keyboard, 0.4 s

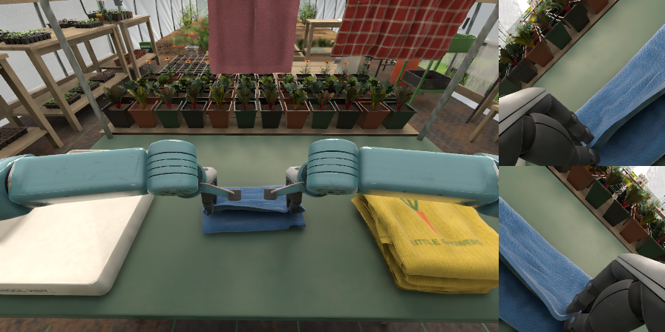R 102 394 326, 0 100 -3, 0 3 100, 0, tips 15 36 125, 21 50 125, 4 48 124. L -92 394 324, 0 100 -3, 0 -3 -100, 1, tips 16 -37 126, 22 -53 126, 3 -53 125. Base. Head 0 40. Camera 450, 0 64 77, 100 0 0

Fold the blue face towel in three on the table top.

R> r23 w17 k1 L> r22 w17 k1 x1
